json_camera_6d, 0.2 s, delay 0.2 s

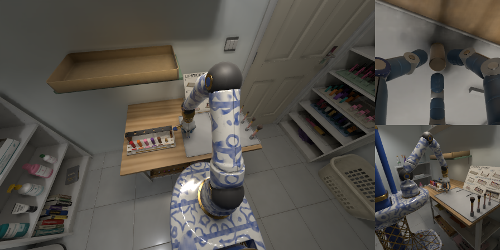R 3 54 853, -1 59 81, -2 -81 59, 28, tips 0 -22 147, 19 11 147, -19 11 147. Base. Head -11 54. Camera 771, 0 -59 -80
{"arm": {"position": [0.003, 0.054, 0.853], "rotation": [-1.000, 0.012, -0.017, -0.020, -0.808, 0.588], "gripper": 0.028, "thumb": [0.000, -0.022, 0.147], "index": [0.019, 0.011, 0.147], "middle": [-0.019, 0.011, 0.147]}, "base": [0.000, 0.000, 0.000], "head": [-0.199, 0.934]}

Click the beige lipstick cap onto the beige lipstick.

{"arm": {"position": [0.003, 0.060, 0.860], "rotation": [-1.000, 0.012, -0.017, -0.020, -0.809, 0.588], "gripper": 0.003, "thumb": [0.000, -0.015, 0.147], "index": [0.011, 0.006, 0.146], "middle": [-0.012, 0.007, 0.146]}, "base": [0.000, 0.000, 0.000], "head": [-0.197, 0.934]}
